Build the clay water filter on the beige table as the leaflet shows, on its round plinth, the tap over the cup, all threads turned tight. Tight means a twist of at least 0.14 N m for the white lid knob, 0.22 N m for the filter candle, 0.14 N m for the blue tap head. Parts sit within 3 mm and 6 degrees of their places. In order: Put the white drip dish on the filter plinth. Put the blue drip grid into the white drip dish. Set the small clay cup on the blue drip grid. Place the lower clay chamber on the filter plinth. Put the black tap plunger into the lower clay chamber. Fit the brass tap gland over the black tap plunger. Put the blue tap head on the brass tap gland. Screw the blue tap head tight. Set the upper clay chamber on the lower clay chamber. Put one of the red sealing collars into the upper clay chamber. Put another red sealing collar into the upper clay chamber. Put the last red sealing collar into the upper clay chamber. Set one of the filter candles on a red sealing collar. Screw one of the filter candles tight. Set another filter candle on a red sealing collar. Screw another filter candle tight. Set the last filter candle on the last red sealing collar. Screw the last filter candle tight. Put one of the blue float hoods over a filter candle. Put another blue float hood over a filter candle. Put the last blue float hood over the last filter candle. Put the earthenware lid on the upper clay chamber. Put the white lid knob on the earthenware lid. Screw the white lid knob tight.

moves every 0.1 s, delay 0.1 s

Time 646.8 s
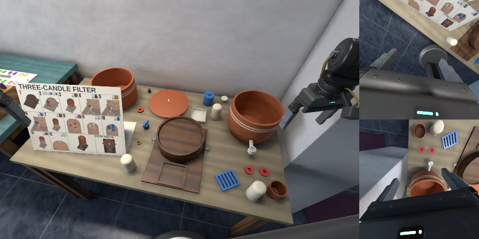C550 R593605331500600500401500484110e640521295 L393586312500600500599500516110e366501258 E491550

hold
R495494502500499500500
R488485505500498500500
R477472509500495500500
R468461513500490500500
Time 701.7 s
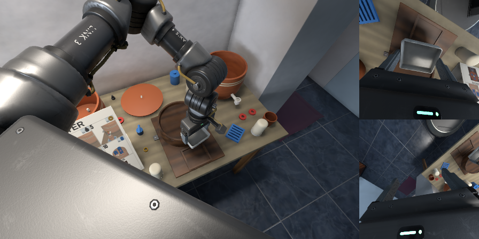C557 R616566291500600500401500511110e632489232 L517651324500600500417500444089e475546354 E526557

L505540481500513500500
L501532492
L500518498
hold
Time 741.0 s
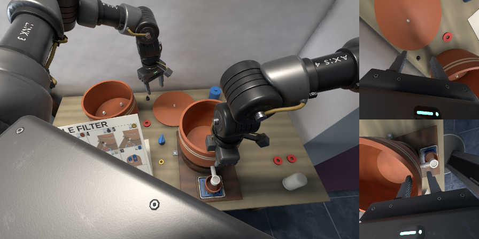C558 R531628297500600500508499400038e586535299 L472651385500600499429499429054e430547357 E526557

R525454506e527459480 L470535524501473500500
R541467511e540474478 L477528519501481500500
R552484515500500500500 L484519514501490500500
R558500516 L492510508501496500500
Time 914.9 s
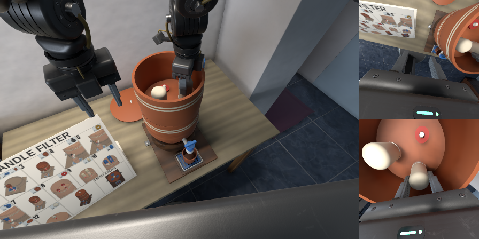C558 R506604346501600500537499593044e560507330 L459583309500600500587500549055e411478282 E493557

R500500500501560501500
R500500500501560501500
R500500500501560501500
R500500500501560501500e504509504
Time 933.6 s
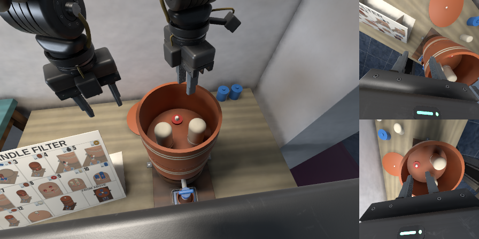C557 R507580324500600500553500415032e567491320 L459583309500600500587500549055e412478283 E493557

R526511542500472500500
R527513543500464500500
R525515541501461500500e511507504
R523518538501460500500e506507505
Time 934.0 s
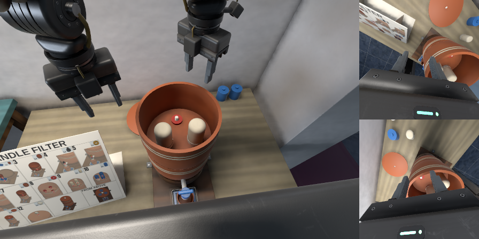C558 R515584339500600499578499437062e573494322 L459583309500600500587500549055e411478282 E493557

R521522536501460500500e504510507
R519528532500460500500
R518533530500460500500e505525514
R515537526501460500500e507533518
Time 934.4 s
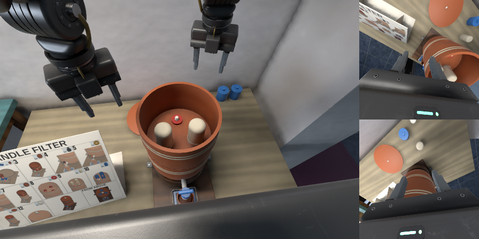C557 R524593354500600499599500487064e574499325 L459583309500600500587500549055e412478283 E493557

R513541521501460500500e507536518
R509543515501460500500e505537517
R508545511500460500500e502535515
R505546507500460500500e501536514
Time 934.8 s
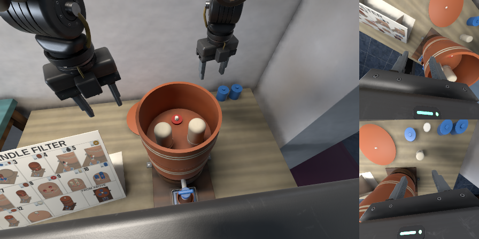C558 R529609363500600500591500540064e576512332 L459583309500600500587500549055e411477282 E493557

R502547504500460500500e499535512
R500549501501460501500e499538511
R500549500501460501500e499541510
R501551500501462500500e497543509
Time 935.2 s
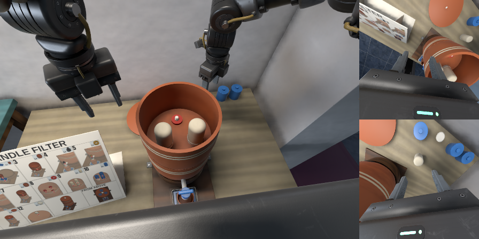C558 R530628365500600500557500582064e576527337 L459583309500600500587500549055e412478282 E493557

R500551500500466500500
R500544500500477500500
R500533500500489500500
R499518499501496500500e499517501
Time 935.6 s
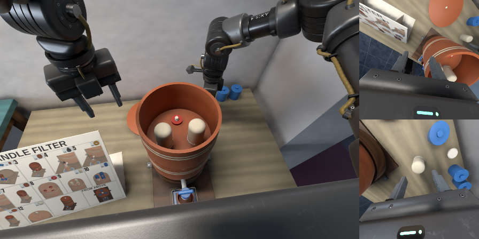C558 R531648365500600499516501599064e574542340 L459583309500600500587500549055e411478282 E493557

hold
hold
hold
R500500500
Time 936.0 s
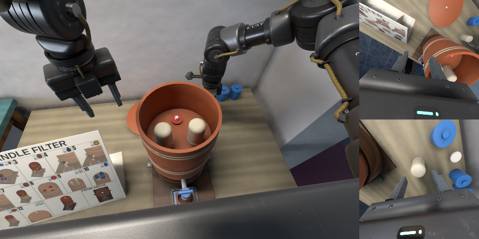C557 R531652365500600500512500599064e573546340 L459583309500600500587500549055e411478282 E493557

hold
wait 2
R499509499
R499519498
R499525498
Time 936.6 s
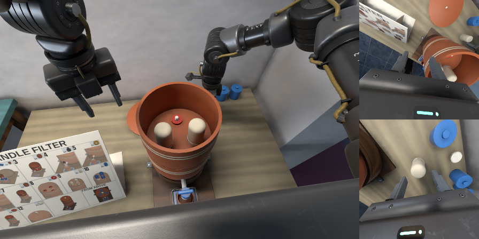C557 R530654365500600500512500599064e573547340 L459583309500600500587500549055e411478283 E493557

R499525500500500501500
R499524500
R501521500e501523499
R500513500500500500500e501517499
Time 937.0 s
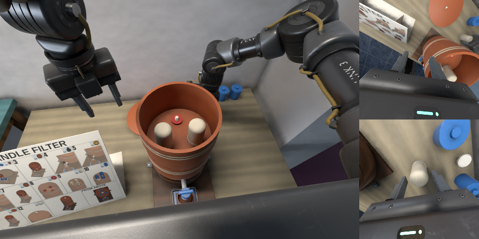C558 R530664364500600500512500599064e572554340 L459583309500600500587500549055e412478282 E493557

Re500508500
R500500500
R500499500500500500474
hold
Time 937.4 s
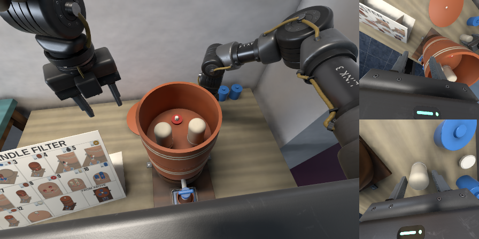C558 R530666364500600500512500599064e572558340 L459583309500600500587500549055e412477282 E493557

hold
hold
hold
hold
R500500500500500500493
R500500500500500500504
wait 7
R499500500
hold
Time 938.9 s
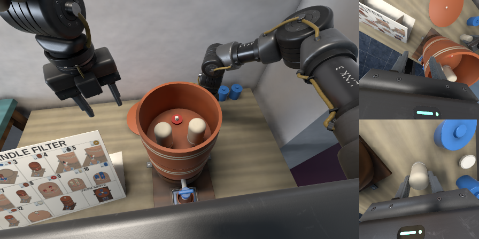C557 R530666364500600500512500599044e572558340 L459583309500600500587500549055e411478282 E493557

hold
R500497500
R500495500
R500492501
R500489500
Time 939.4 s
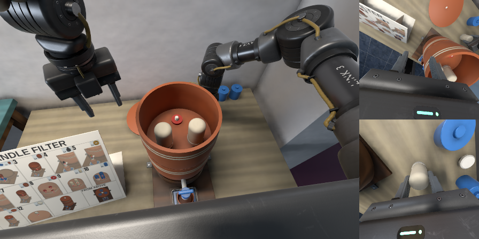C558 R530665364500600500512500599044e572558340 L459583309500600500587500549055e412477282 E493557

R500485500
R500478499
R500465500500497500500
R500453500500494500500
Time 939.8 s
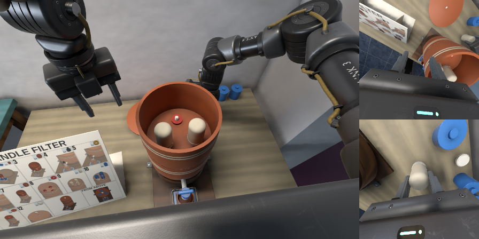C558 R530660365500600500512500599044e573554340 L459583309500600500587500549055e411477282 E493557

R500443500500489500500
R500437499500485500500
R500434500500481500500
R500434500500479499500
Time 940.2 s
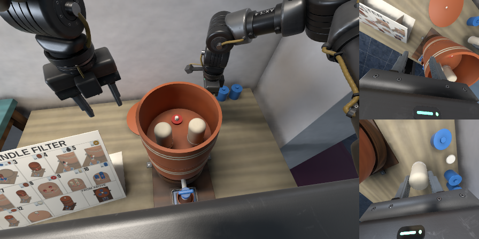C558 R530639365499600500498500600044e577538339 L459583309500600500587500549055e411478282 E493557

R500435500499478499500
R499435499499477500500
R498435497500477500500
R497435495500478500500
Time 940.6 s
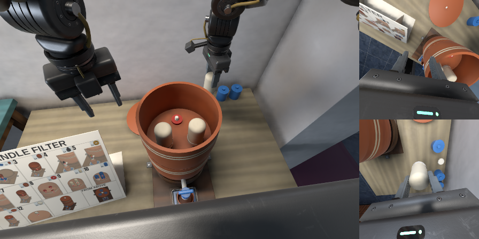C558 R530613365500600500469500595044e579520334 L459583309500600500587500549055e412477282 E493557

R494436492500478500500e494455479
R490436488500478500500
R485439482500478500500
R481443476500478499500
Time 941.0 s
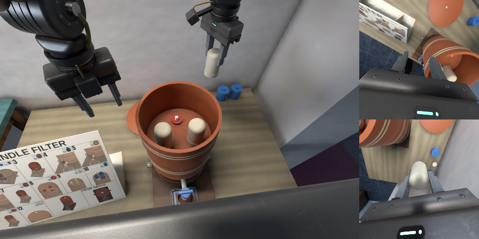C558 R528587362500600500441500581044e577502326 L459583309500600499587500549055e411477282 E493557

R476452469500478499500
R471460463499478500500e482464473
R471473462499481500500e484471476
R473484464500484500500e486480482
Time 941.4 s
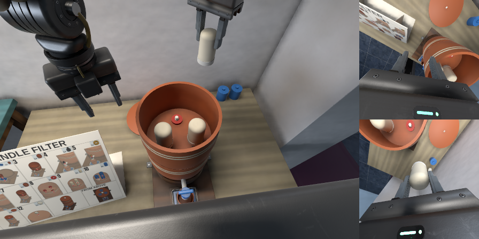C558 R519568350500600500420500559044e572487316 L459583309500600500587500549055e411478282 E493557

R473496465500485500500
R473505465499484500500
R474521466499482500500
R475537468499481500500
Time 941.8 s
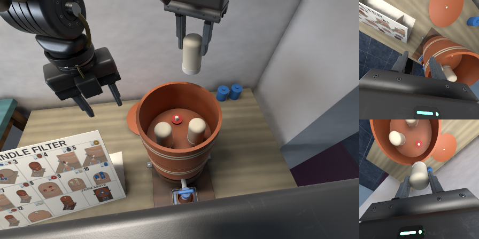C557 R508564336501600500408501540044e566482311 L459583309500600500587500549055e411478282 E493557

R481550476500483501500
R488554485500487501500
R496547494500493501500
R499534498499497500500
